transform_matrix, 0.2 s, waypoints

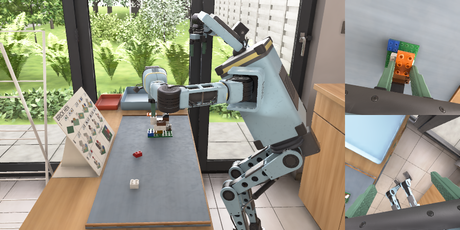R 459 -320 1111, 0 0 -100, -38 -93 0, 110. L 513 238 890, 0 -1 -100, 45 -89 1, 31. Base. Camera -136 1547 1446, 36 -86 -36, -92 -38 0
right matrix: 0.926 -0.377 -0.003 0.459 -0.377 -0.926 0.001 -0.320 -0.003 0.001 -1.000 1.111; gripper: 0.110
left matrix: 0.895 0.447 0.002 0.513 0.447 -0.895 -0.006 0.238 -0.001 0.007 -1.000 0.890; gripper: 0.031
base: 0.000 0.000 0.000

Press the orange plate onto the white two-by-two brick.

right matrix: 0.926 -0.377 -0.003 0.459 -0.377 -0.926 0.001 -0.320 -0.003 0.001 -1.000 1.110
left matrix: 0.899 0.438 -0.002 0.513 0.438 -0.899 -0.001 0.237 -0.002 0.000 -1.000 0.886; gripper: 0.022
